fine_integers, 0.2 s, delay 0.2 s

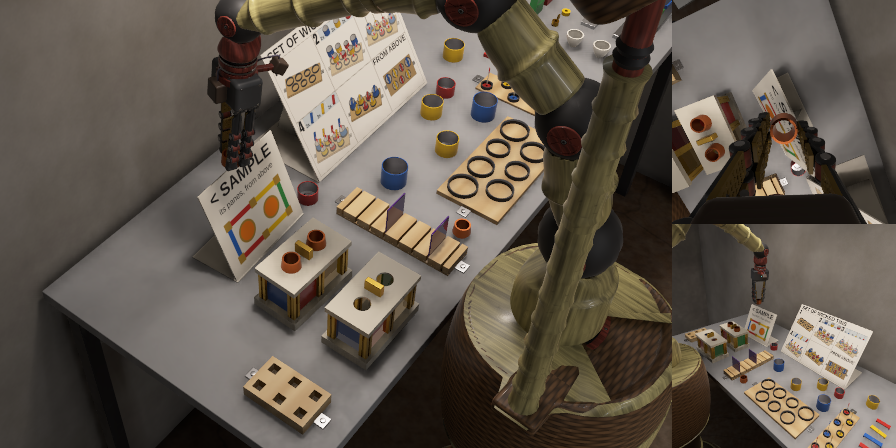R 633 175 253, 4 11 -99, 96 -27 1, 34. Base. Camera -300 985 1398, 44 -52 -74, -75 -66 2
63262,17537,25307,-24451,-18613,-1550,3366,0,0,0

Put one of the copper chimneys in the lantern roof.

52920,17709,25244,-23213,-19924,-1313,2483,-5,19,1
